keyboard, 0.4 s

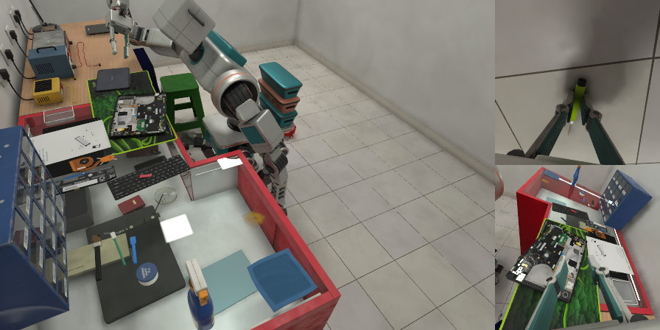R -539 564 1319, 16 54 -83, -70 -53 -48, 40. L 245 1575 1133, 14 99 1, -10 0 100, 14. Camera 1595, 2 68 73, 100 -3 0

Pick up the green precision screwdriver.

L> a1 r21 l1 x5
